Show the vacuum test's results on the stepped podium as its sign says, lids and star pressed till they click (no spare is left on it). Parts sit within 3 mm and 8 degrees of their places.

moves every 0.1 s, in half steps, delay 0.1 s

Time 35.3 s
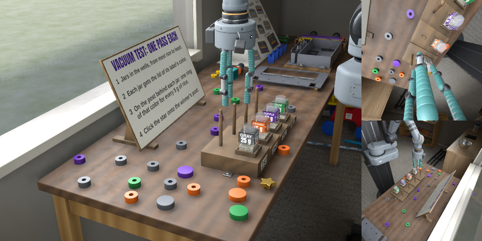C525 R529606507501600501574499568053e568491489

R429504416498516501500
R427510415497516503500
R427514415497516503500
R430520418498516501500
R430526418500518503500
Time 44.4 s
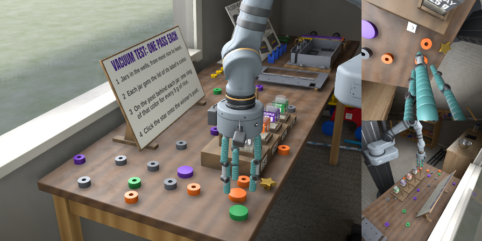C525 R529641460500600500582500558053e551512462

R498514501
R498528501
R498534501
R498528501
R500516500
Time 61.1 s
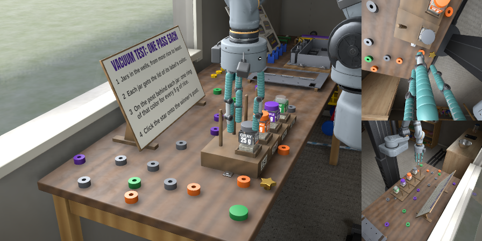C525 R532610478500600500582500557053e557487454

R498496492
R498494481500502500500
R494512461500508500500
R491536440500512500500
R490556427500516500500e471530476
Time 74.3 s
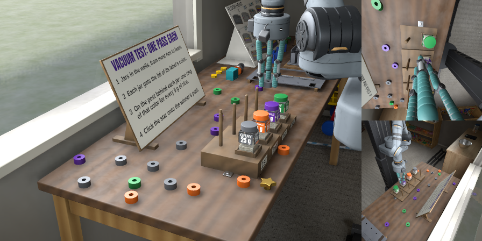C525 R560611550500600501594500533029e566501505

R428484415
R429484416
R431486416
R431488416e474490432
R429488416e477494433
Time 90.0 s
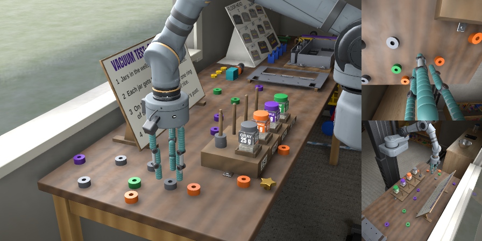C525 R488640474500600500594500533043e522520459

R498520501
R500524500
R500524500
R500524500
R500520500
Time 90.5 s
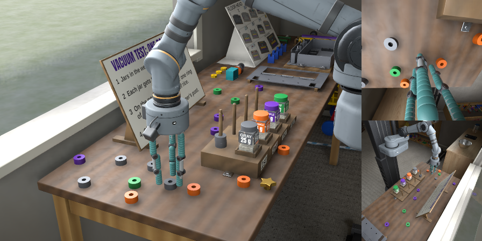C525 R488645474500600500594500533043e521523460

R498510501
hold
R500500500
R500500500500500500480
hold
hold
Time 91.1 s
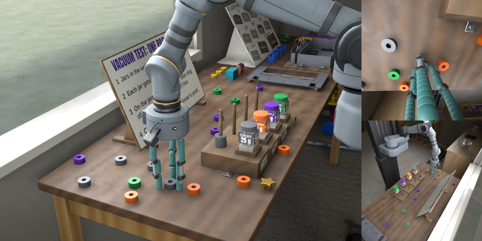C525 R488648474500600500594500533043e520525460

hold
hold
hold
hold
R500500500500500500493
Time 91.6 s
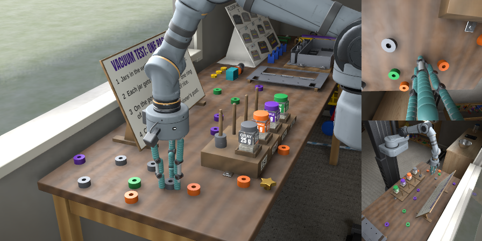C525 R488648474500600500594500533029e520525460

R500498500500500500504
R500484500
R504466503
R514444511
R526426521
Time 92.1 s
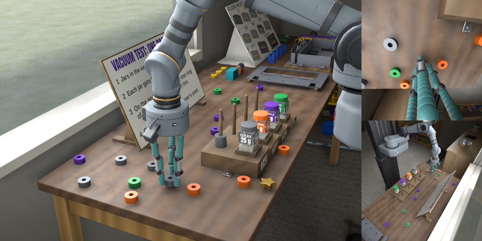C525 R488644475499600500594501533029e521522460

R538418533e549440505
R549422543
R554428548
R555434551
R559438554
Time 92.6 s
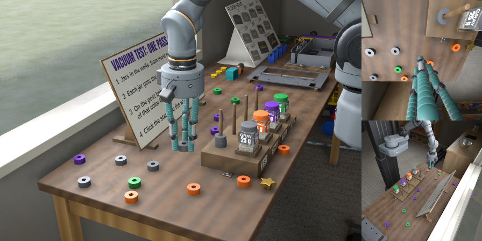C525 R499624484499600500594501533029e534506462

R562442555
R562444557
R562446557
R558458552
R550476545
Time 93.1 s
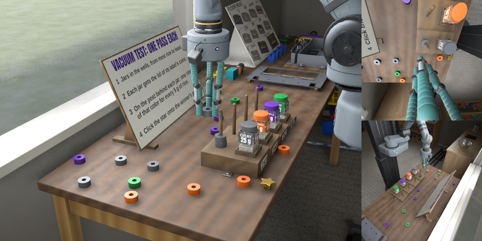C525 R515607499499600500594501533029e547495466

R533498531
R513514514
R504514503
hold
hold
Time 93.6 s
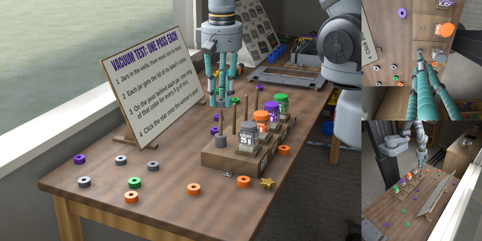C525 R522606505500600500594500533029e550493470

hold
R499510503
R497518504
R499522503
R500520500
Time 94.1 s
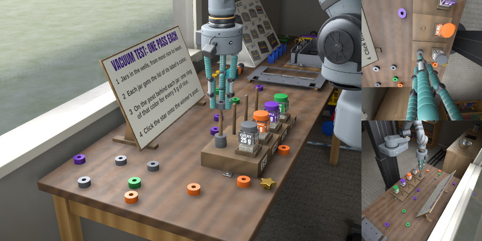C525 R522608505500600500594500533029e550494471

R500518500
R500516500
R500510500
hold
hold
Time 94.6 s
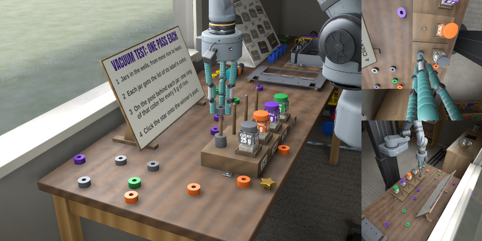C525 R522612506499600500594501533029e549496473

R499502498
R499498498
R499502498
R500508500
R500508500
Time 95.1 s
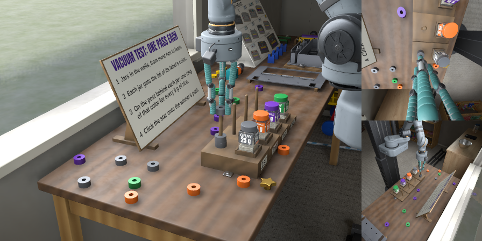C525 R522612505500600500594500533029e549496472

hold
hold
R500518500
R500540500
R501560502
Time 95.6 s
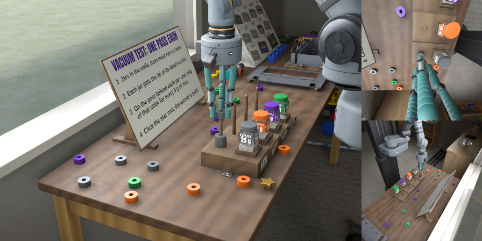C525 R522616505500600500594500533029e548497473

R501566502e483542521
R501552502
R501528502503500501514
R501510502
R501504502500500500500
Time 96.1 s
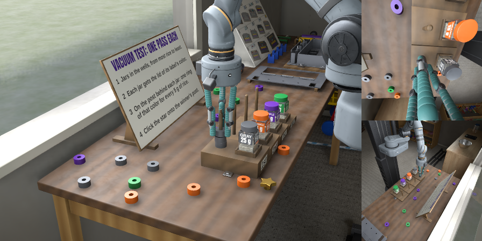C525 R522628505500600500594500533032e544505478

R500500500
hold
hold
R500498500
R500482500
R500462500
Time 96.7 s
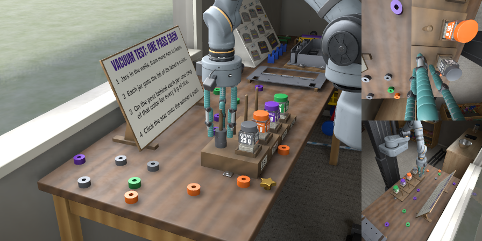C525 R522628506500600500594500533043e544506478

R499434498
R495412498
R488410497
R478426495
R462468494
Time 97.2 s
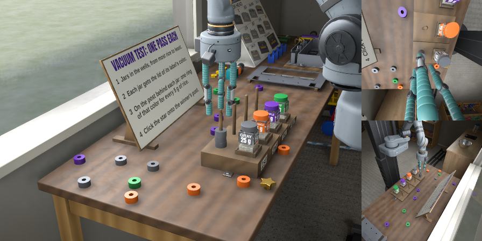C525 R521610505499600500594500533043e549495471

R447512492
R432544488
R420560485
R417564484
R415566485
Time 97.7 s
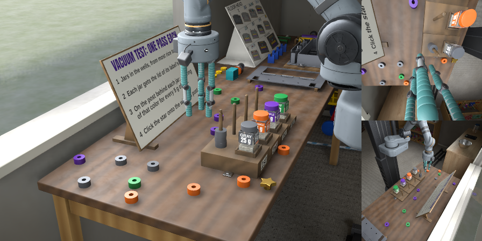C525 R506613503501600500594499533043e539501472

R415566485
R417568484
R420570485
R425568487
R445554491e464560499
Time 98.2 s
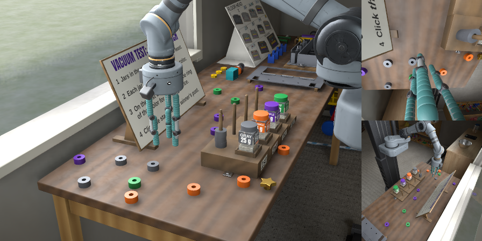C525 R484631498501600500594499533043e521518474

R466538494
R486518498
R496506500
hold
hold
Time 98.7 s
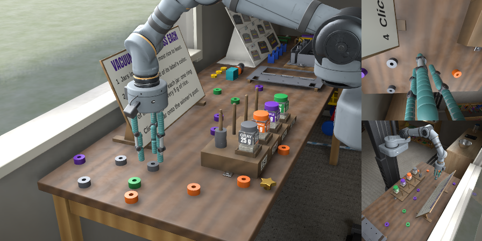C525 R476640497500600500594500533043e515528474

R501510502
R503520501
R503526501
R500526500
R500522500
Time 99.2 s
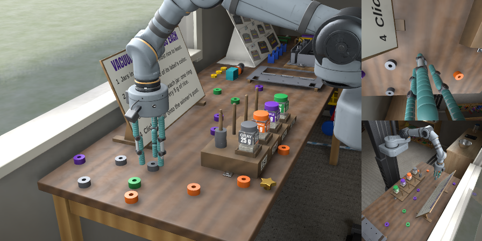C525 R476644497500600500594500533043e515530475

R500520500
hold
hold
R500500500
R500500500500500500480
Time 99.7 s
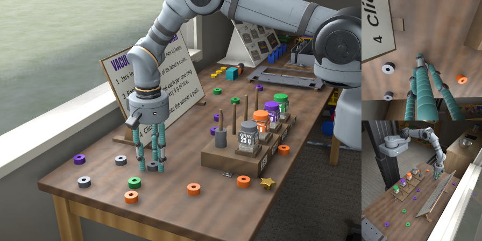C525 R476648497500600500594500533043e514533475

hold
hold
hold
hold
hold
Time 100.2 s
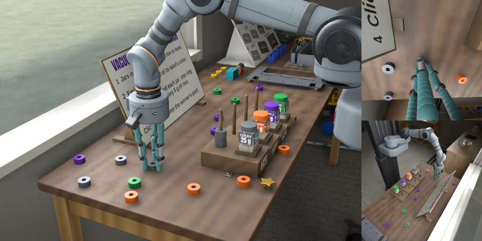C525 R476648497500600500594500533030e514533475

R500500500500500500493
R500500500500500500504
R500492500
R502478499
R512454501
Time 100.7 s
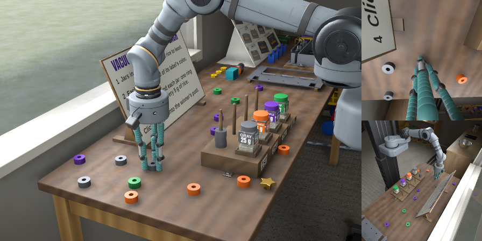C525 R476647497500600500594500533029e514532475

R527430505
R544420508
R558420510
R568426512
R574432511
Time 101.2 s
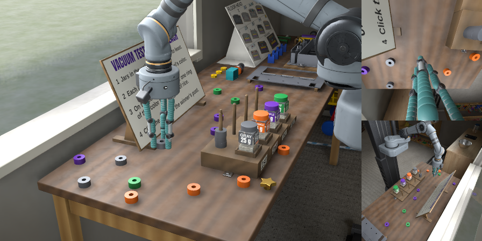C525 R485630499499600501594501533029e523517474

R577436512
R580438515
R582442514
R585444515
R582452514
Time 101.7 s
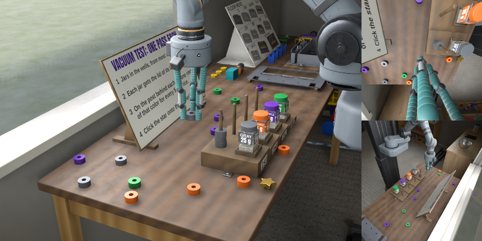C525 R505612502499600500594501533029e540500471

R576466515
R558486510e531490496
R532508507
R512516501
R503510501
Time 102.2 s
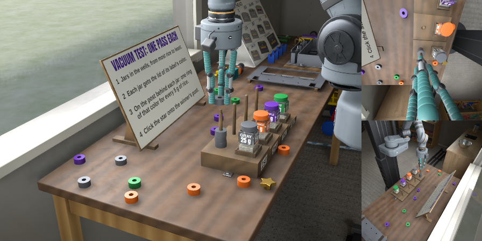C525 R522605505499600500594501533029e551493469

hold
hold
hold
R498510501
R501518502
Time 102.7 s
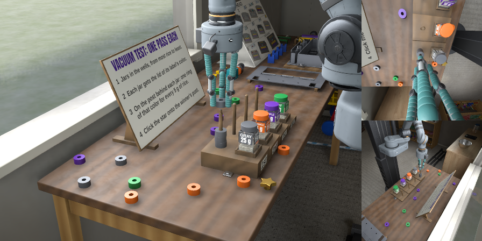C525 R522606505500600500594500533029e551494470

R501522502
R500520500
R500518500
R500514500
R500510500
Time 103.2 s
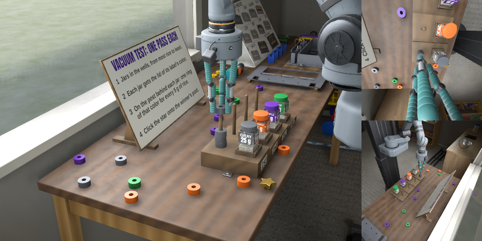C525 R522611506500600500594500533029e549496472

hold
hold
R500502500
R498498501
R498502501
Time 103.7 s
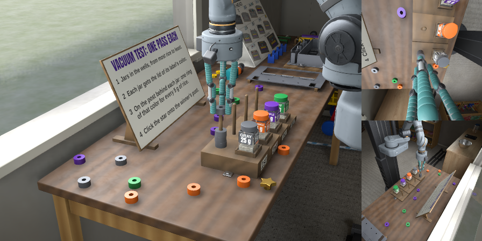C525 R522612506500600500594500533029e549496472

R500508500
hold
hold
R500502500
R500498500
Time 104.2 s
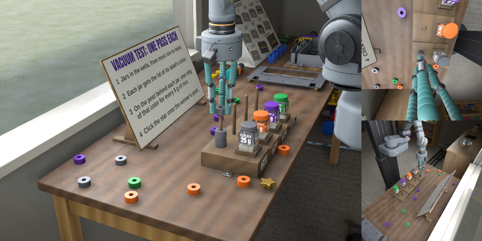C525 R522612506500600500594500533029e549496472

R500502500
R500508500
hold
hold
R502502499
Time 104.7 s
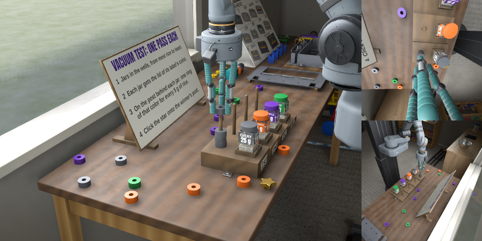C525 R522612506500600500594500533029e549496472

R504498498
R504502498
R502508499
hold
hold
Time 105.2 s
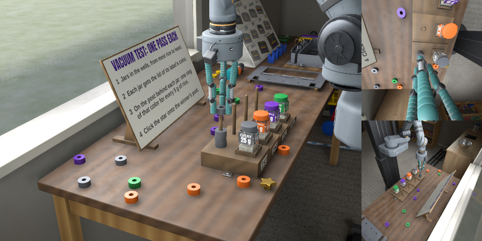C525 R523612506499600500594500533029e549496472

R499502498
R499498498
R497502499
R499508498
hold
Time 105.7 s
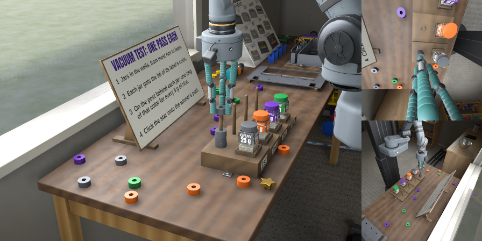C525 R522612505500600500594500533029e549496472

R500502500
hold
hold
R499514503
R499530503
R500544500
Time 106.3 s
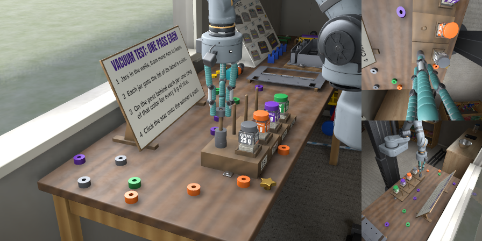C525 R522614505500600500594500533029e548497473

R500548500
R500538500
R501522502500500500514
hold
R500502500
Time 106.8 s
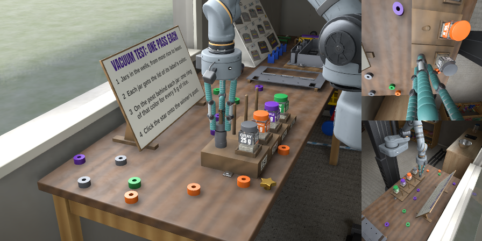C525 R522624505500600500594500533029e545502477

R500500500
hold
hold
R500496500
R500480500
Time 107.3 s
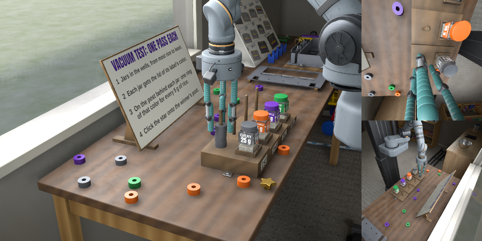C525 R522624505500600500594500533043e545503477

R499460498
R493430499
R482414500
R461436501
R437472499
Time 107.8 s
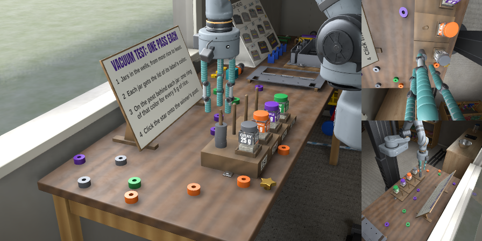C525 R520608505500600500594500533043e548495472

R413506499
R396524501
R390530502e430556516
R390530502
R391532499
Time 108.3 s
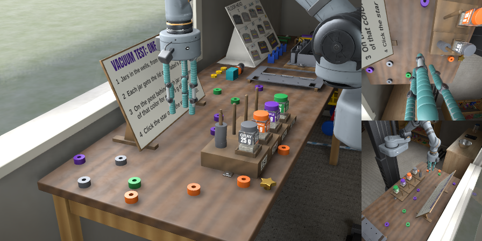C525 R495611506501600500594499533043e534503474

R389532500
R387532501
R390532502
R396536501
R408544502
